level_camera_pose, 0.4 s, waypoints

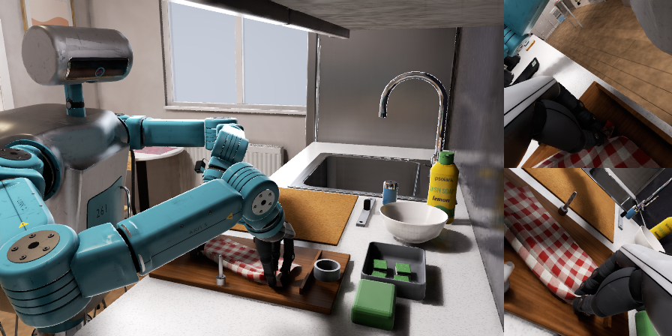R 37 382 675, 0 100 1, 53 -1 85, 0, tips 15 39 126, 21 51 126, 4 52 126. L -119 382 785, 0 100 -1, 53 1 85, 0, tips 15 -36 125, 22 -49 125, 4 -51 126. Base. Camera 1322, 0 26 97, 100 1 0
R509596419500600501553499585000t500500500i500500500m500500500 L470596446500600499553501585000t500500500i500500500m500500500 B500500500

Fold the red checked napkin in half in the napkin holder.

R509596419500600501553500585000t501515495i499491497m500497499 L471596446499600499553501585000t501485496i499509497m500505498
